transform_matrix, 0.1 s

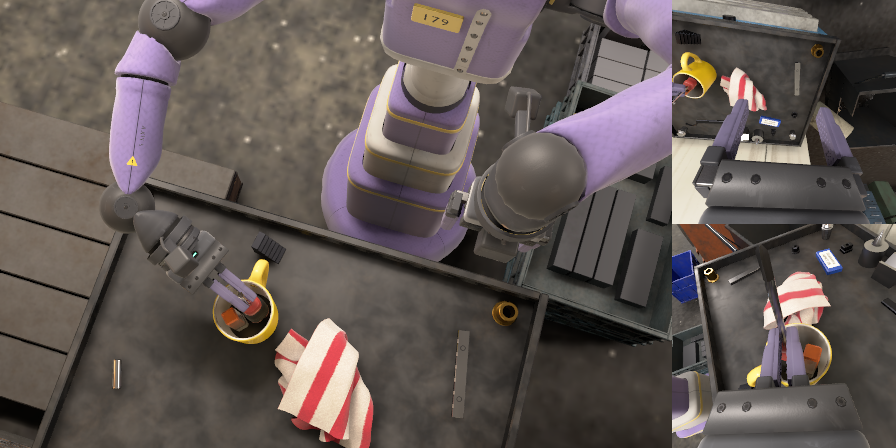R 488 -160 133, 33 87 -36, 94 -35 0, 5. L 369 83 320, 0 0 -100, 0 100 0, 68. Camera 557 -18 976, -22 -7 -97, -29 96 0
right matrix: 0.127 0.936 0.328 0.488 0.341 -0.352 0.872 -0.160 0.931 0.001 -0.364 0.133; gripper: 0.005
left matrix: -1.000 0.000 -0.002 0.369 0.000 1.000 0.002 0.083 0.002 0.002 -1.000 0.320; gripper: 0.068

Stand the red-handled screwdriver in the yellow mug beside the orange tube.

right matrix: 0.127 0.936 0.328 0.488 0.341 -0.352 0.872 -0.159 0.932 0.001 -0.364 0.132; gripper: 0.032
left matrix: -1.000 0.000 -0.001 0.369 0.000 1.000 0.001 0.083 0.001 0.001 -1.000 0.320
